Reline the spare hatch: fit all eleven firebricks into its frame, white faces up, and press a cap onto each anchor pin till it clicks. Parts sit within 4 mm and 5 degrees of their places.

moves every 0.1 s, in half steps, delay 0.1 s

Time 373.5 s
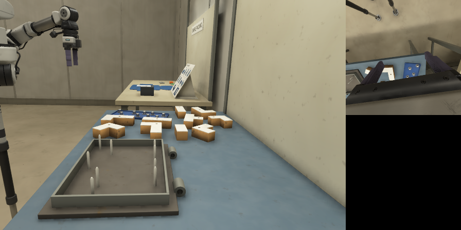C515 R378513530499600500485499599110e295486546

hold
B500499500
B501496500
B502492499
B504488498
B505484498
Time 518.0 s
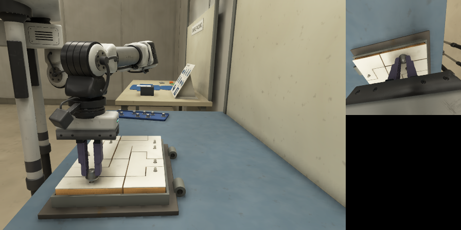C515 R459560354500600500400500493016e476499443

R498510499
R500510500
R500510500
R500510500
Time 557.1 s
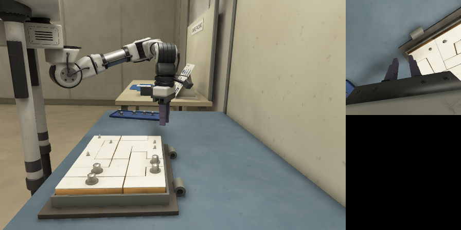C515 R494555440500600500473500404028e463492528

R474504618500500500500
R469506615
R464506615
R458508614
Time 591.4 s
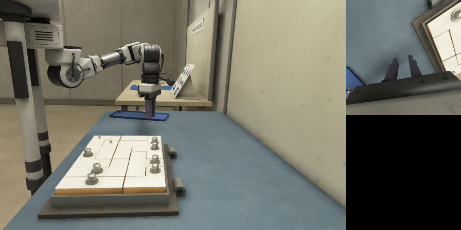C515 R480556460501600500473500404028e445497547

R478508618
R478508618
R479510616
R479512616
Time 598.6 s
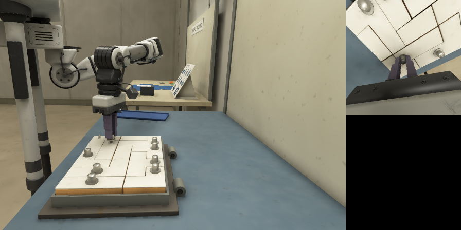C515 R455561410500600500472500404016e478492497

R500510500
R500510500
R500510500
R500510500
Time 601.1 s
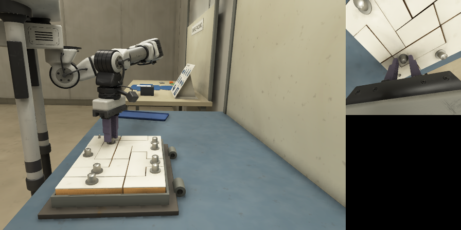C515 R455561411500600500472500404028e477492498

R532472570
R544488602
R544494615e445522625
R539498620e434528624
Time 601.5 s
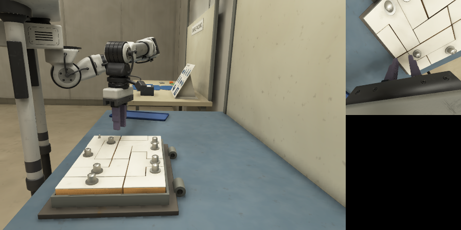C515 R463555429500600500473499404028e469493520

R534500621e422526617
R528502623e412526609
R521500623e403528602
R514502624e394528592
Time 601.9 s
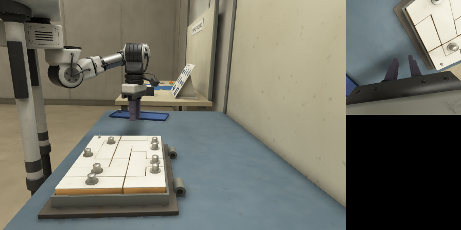C515 R469555452500600499472499404028e450499544

R507504625e385530585
R499506625e379534575
R491508625501500498500e372536562
R482508625
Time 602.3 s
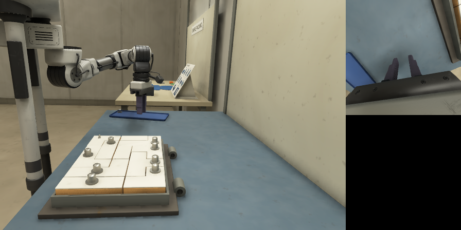C515 R470556478500600499472499404028e425507560

R474510622
R466510620
R458512618
R451514614
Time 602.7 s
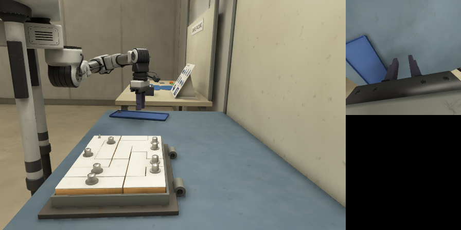C515 R464558504500600499472499404028e395514566

R445514612e359496486
R438514608
R432514607
R428518602
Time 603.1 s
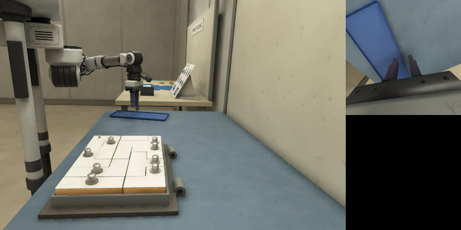C515 R452561528500600499472499404028e366516562

R424518597
R426516589
R431514576
R444512560
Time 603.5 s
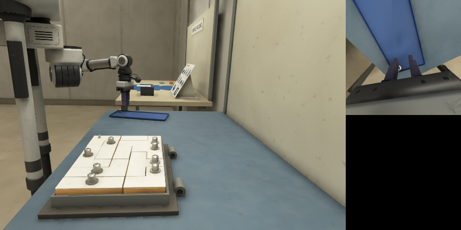C515 R436565547500600499472499404028e345521552

R461510542502500501500
R477506526
R490502510
hold
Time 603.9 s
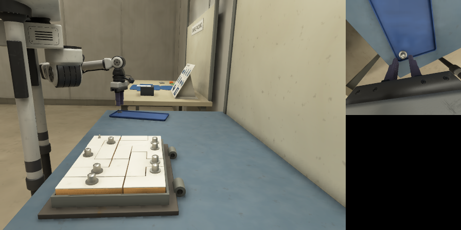C515 R429566555500600500472500404028e340522548

hold
hold
hold
R501516498
R503532499
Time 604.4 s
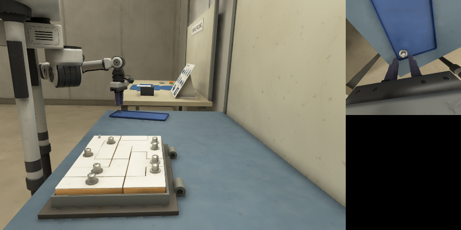C515 R429568555500600500472500404028e340522548

R502536501
R500530500500500500472
R500520500
R501512498
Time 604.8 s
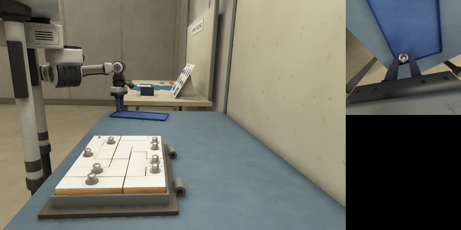C515 R429574555500600500473500404025e339525548

Re498512499
hold
hold
hold
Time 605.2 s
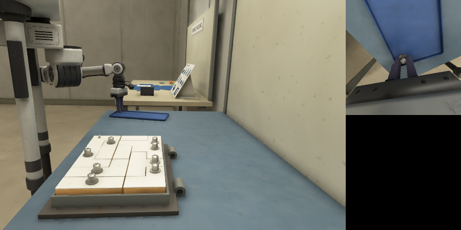C515 R429574555500600500473500404016e340527548

hold
R500478500
R504458497
R531452481
R563462460
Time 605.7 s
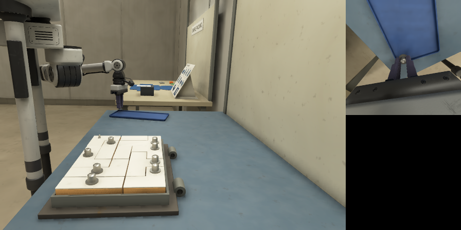C515 R433567553500600500473500404016e342523550

R588476444
R597486432
R598490426
R595490420
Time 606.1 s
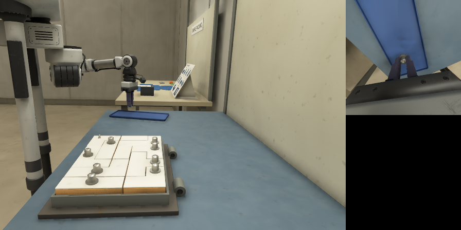C515 R451564540499600500472500404016e364517561

R590492415
R583492411
R575490405
R568488398
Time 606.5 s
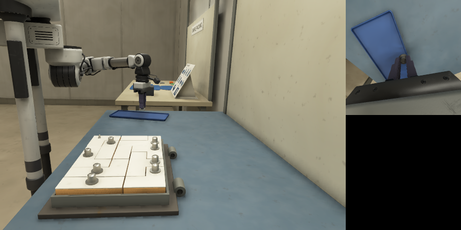C515 R468562521500600500473500404016e391512566

R557488392e622486494
R547490386
R531490382
R518488380
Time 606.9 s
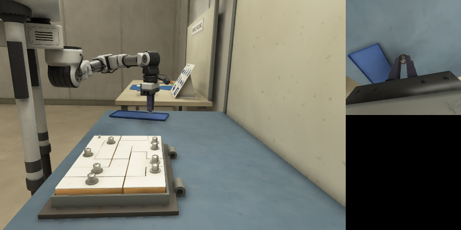C515 R478560497500600500473500404016e417508563

R502488380
R490488378
R475488379
R464488382
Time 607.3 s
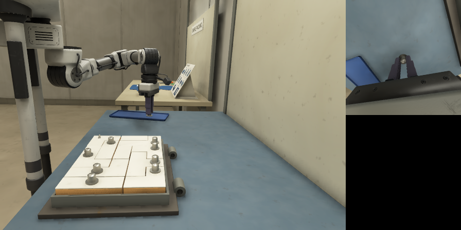C515 R476557472500600501473501404016e438502553

R454490388
R446490390
R438492393e579474423
R434494395499500502500e578474413
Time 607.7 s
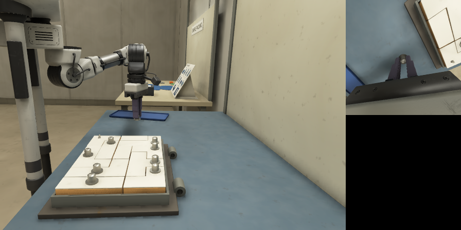C515 R463555446501600501473501404016e455495538

R430498400e573474405
R427500405
R429506418
R439510432
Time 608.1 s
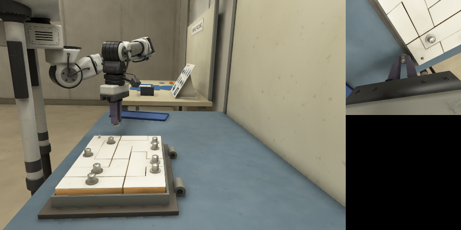C515 R448556427500600501473501404016e469489516

R455510450e536508431
R469506465e533532452
R485502482e521528475
hold
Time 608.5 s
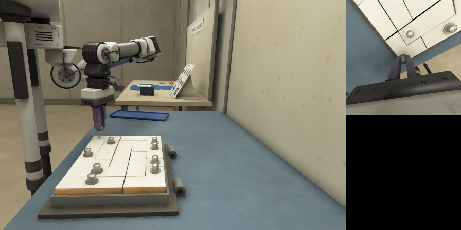C515 R443557421500600500473500404016e475492505

R500500500
hold
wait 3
R500502500
R500506500
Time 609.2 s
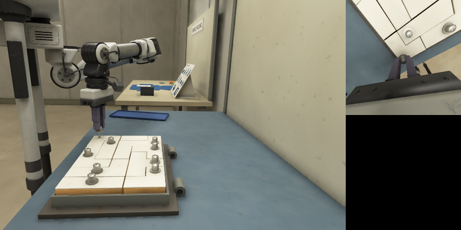C515 R443557421500600500473500404016e475492505

R498510499
R498512499
R498512499
R500510500
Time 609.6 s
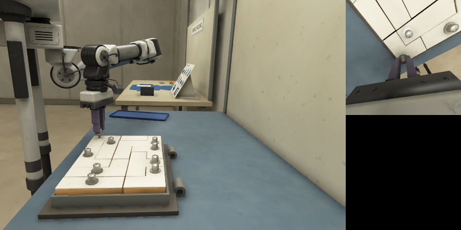C515 R443559421500600500473500404016e476493504

R500510500
R500510500
R500510500
R500510500
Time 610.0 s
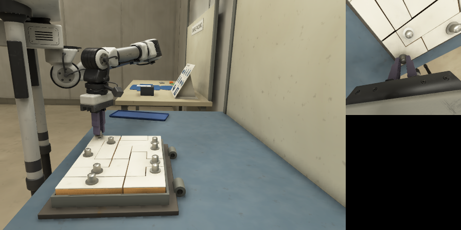C515 R443562421500600500473500404016e476493504

R500510500
R500510500
R499512502
R499516502
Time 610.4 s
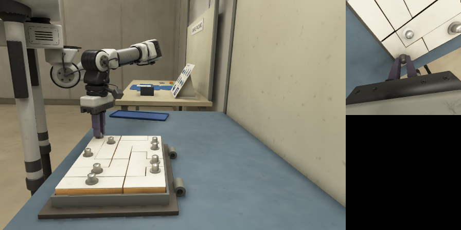C515 R443563421501600500473500404016e476494504

R497514501
R497510501
R497504501
R497500501
R497498501
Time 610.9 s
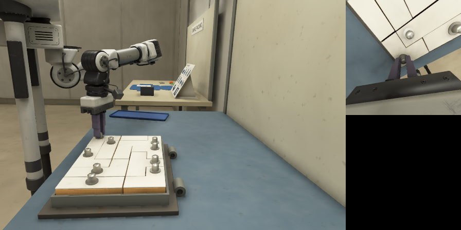C515 R443563421501600500473500404016e476494504

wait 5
R500500500500500500500
hold
hold
hold
R500500500500500500512
hold
hold
hold
hold
